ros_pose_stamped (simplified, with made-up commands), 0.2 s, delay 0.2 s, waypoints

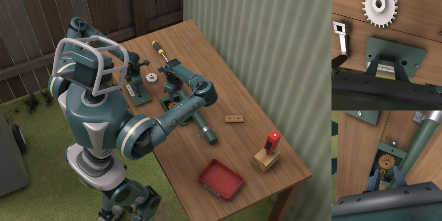R 448 -26 105, 0 0 -100, 97 23 0, 36. L 403 206 28, 1 1 -100, -36 -93 -1, 40. Base. Camera -491 -907 1678, 43 43 -80, 68 -73 -3
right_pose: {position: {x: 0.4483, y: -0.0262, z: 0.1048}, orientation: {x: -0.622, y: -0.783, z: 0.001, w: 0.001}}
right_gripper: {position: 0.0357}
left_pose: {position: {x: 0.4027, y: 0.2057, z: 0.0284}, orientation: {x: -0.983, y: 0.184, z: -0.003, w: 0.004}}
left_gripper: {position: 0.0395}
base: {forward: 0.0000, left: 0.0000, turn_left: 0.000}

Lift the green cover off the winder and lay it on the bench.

right_pose: {position: {x: 0.4481, y: -0.0267, z: 0.1053}, orientation: {x: -0.622, y: -0.783, z: 0.001, w: 0.000}}
left_pose: {position: {x: 0.4029, y: 0.2051, z: 0.0248}, orientation: {x: -0.982, y: 0.188, z: -0.002, w: 0.004}}
left_gripper: {position: 0.0000}
base: {forward: -0.0005, left: 0.0003, turn_left: 0.000}
